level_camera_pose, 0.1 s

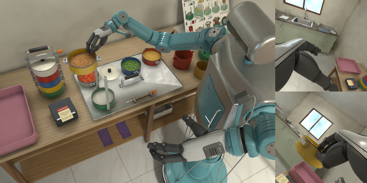R -182 765 868, -43 73 -53, -47 -68 -56, 0, tips 19 50 117, 24 60 123, 5 61 127. L 99 512 293, -53 54 66, 74 -10 67, 96, tips 15 12 123, 21 -106 124, 4 -106 125. Base. Camera 1137, 3 77 64, 100 -4 0
R454691467457573447453432444000t500500500i500500500m500500500 L525628323447554566574490567096t500500500i500500500m500500500 B500500500

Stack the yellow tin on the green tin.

R457691466450573453446431451000t502517489i498487494m500487494
